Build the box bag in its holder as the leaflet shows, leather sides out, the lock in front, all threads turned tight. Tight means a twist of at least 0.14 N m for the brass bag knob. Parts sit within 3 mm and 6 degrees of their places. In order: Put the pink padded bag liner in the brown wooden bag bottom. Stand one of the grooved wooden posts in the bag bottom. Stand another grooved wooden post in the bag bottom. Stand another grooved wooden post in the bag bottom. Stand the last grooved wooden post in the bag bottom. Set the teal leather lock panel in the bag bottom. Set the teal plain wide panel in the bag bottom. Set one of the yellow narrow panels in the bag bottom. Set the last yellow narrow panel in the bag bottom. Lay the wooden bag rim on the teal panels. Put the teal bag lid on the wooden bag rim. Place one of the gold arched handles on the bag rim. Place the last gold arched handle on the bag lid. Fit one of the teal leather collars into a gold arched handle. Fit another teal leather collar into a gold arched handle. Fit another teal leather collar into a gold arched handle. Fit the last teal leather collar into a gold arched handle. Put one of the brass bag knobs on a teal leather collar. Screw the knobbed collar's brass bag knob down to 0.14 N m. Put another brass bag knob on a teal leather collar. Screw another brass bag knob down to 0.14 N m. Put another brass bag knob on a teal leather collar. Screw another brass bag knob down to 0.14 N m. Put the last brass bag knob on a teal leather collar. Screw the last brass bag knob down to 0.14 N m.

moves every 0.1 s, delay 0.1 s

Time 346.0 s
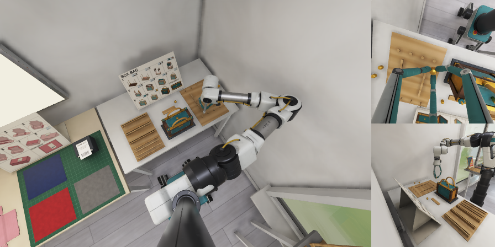C569 R534749372501600500405501469014t500487698i512507699m488507699e614662330

R448481477500486500500
R458485481500489500500
R467490484500492500500
R480495489499495500500
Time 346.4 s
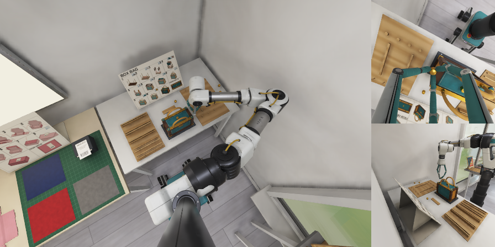C569 R517740364501600501411501454014t500487698i512507699m488507699e604665339

R490497494
hold
R499499499500500501500
Ri487495495
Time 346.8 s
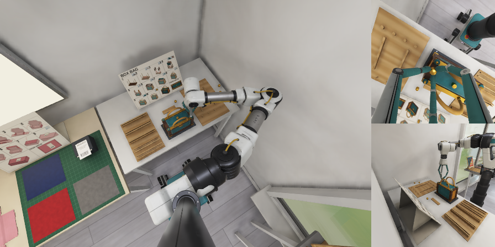C569 R512739361501600500414501450014t500487698i512507699m488507699e601667342

hold
hold
R503498492
R506499486
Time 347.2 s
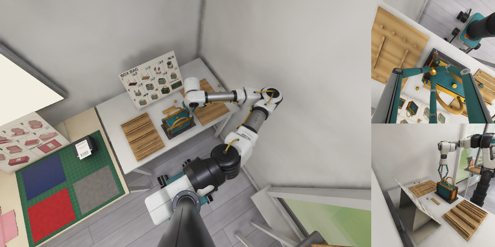C569 R512739362500600500414500450014t500487698i511507698m488507699e601667342

R507501483
R506503485
R503503491
hold
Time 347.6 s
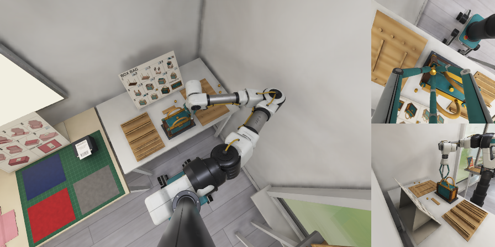C569 R514740358500600500413500450014t500487698i511507698m488507699e603666340

hold
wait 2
R500500498
R500501498
R499503498
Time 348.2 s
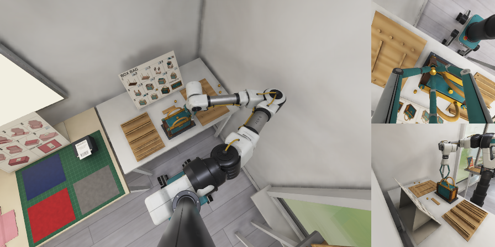C569 R514741357500600500414500450014t500487698i511507698m488507699e604666340

R499505498
R499506499
R500506499
R500506499
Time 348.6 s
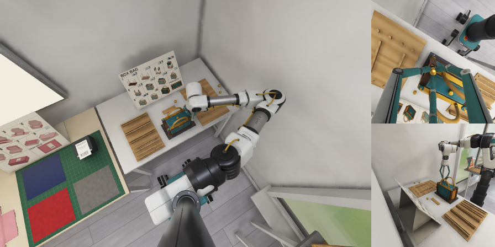C569 R514742356500600500413500450014t500487698i511507698m488507699e604667340

hold
R499499499
R499498499
hold
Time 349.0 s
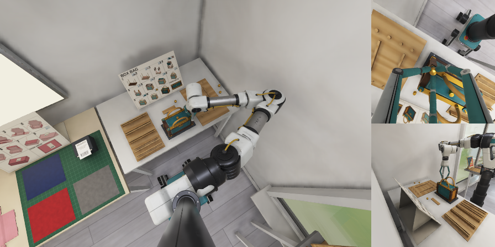C569 R514744357500600500413500450014t500487698i511507698m488507699e604667340

Rt500507498m515493494
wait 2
R501499499497500505500t500506498i488496496m513494495
R502499500494500510500t500503499i495498498m506497498
R503500501492500514500t500501500i501500500m500501500
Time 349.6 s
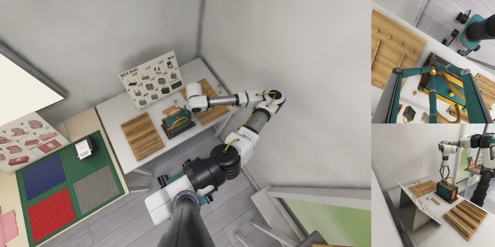C569 R514743357499600499414499450014t500486698i511507698m488507699e604667339

R503500501492500515500t500499500i501500500m499501500
R503500501492500516500t500498500i501501500m499501500
R502499501493496516500t500498500i501501500m499501500
R502499500499479514500i501501500
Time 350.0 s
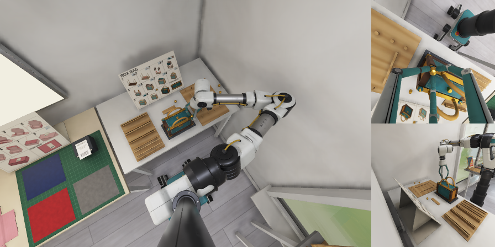C569 R514744357483598490415480451018t500484698i513508699m486508699e612662333

R500499500507458512500
R500499499514443511500
R499499499518436511500
R499499498519434511500t500499500i501501500m498500500
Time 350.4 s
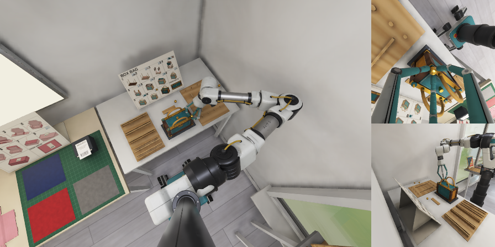C569 R514744357473595485442471423021t500483698i514509699m486509699e615660329

R499499498519434511500i502501500
R499499499519434511500t500498500m498501500
R500499499519434511500t500498501i501500501
R500498499519434511500i501500501
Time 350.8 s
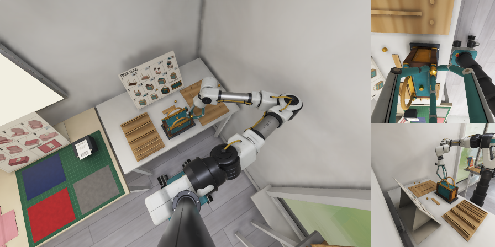C569 R514744357473595485515488402024t500482698i516510699m484509699e615660329

R500498498518437510500
R499499498514453507500
R499499498509471505500
R499499499504485503500
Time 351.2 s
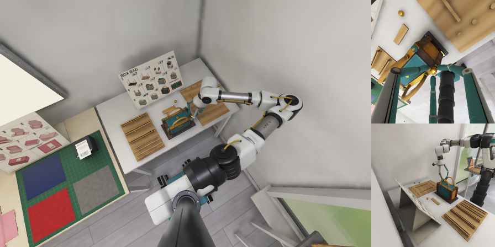C569 R514743357473595484575511435026t500481699i517510700m483510699e615660329

R500499499503492502500
R500499499502494501500
R500499498502494501500
R500498498502494501500
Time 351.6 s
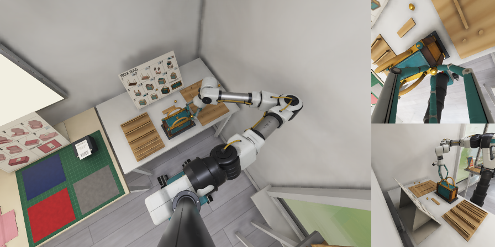C569 R514744357472595485584516448026t500481699i517510700m483510699e615660328

R499499499502494501500
R499499499502494501500
R499499499502493500500
R499499498502493500500
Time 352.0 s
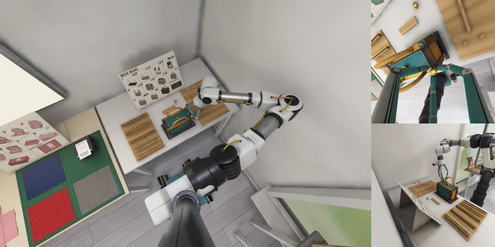C569 R514744357472595485587518454026t500481699i517510700m483510699e615660329

R498498498502493501500e500505498
R498498498502494501500
R499499498502495501500e502512495
R500499498
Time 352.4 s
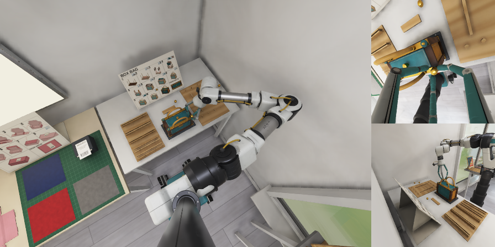C569 R513743357473595485590520461026t500481699i517510700m483510699e615661329

hold
hold
hold
hold
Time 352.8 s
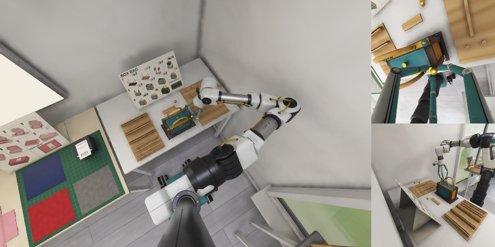C569 R514744357473595485591520464026t500481699i517510700m483510699e615664328

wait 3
R500499499t500505500i495497500m504498500e502503498
R501499499e502505497
Rt500505500i495497500m504498500e502505496
R501498498499503499500t500504500i500500499m504498500
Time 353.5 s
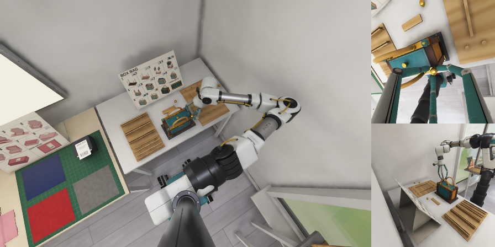C569 R514743357473595485591520464019t500485699i515508700m486508699e615664327

R500499498494521496500t500501500i497499499m500499500
R500499499488541493500t500505498i491496497m505497498
R500499499484557491500
R500499499482563490500i493497498m504497498
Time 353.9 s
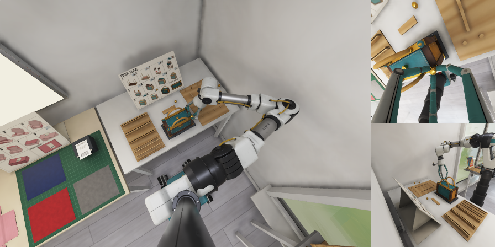C569 R514744357473595485583515446017t500485700i514507700m488507699e615666327

R499498499482565489500t500505498i494497498m504496498
R499498499482565489500
R499499499482565489500m505495498
R500499499482565489500
